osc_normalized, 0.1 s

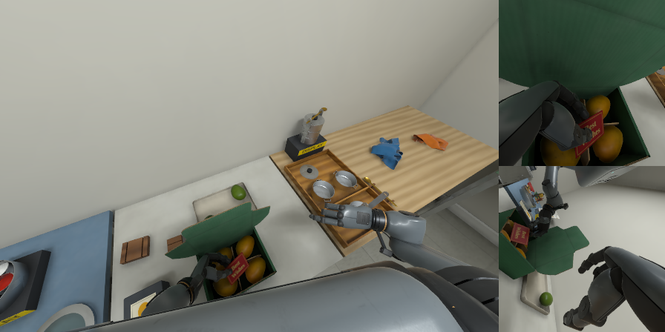R 309 -296 226, 59 49 -65, -4 81 58, 47, tips 17 3 124, 27 89 125, 6 44 75, -13 40 67. L 227 46 116, -7 -79 -61, -88 -24 41, 16, tips 16 -31 123, 25 -63 125, 6 -63 124, -13 -40 66. Base. Camera 125 -14 769, 62 -11 -77, -17 -98 0

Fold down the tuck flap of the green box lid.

[0.000, 0.000, 0.000, 0.000, 0.000, 0.000, 0.02, 0.000, 0.000, 0.000, 0.000, 0.000, 0.000, 0.000, 0.000, 0.000, 0.000, 0.000, 0.000, 0.024, 0.008, 0.058, 0.000, 0.000, 0.000, 0.66, 0.000, 0.000, 0.000, 0.000, 0.000, 0.000, 0.000, 0.000, 0.000, 0.000, 0.000, 0.000, 0.000, 0.000, 0.000]
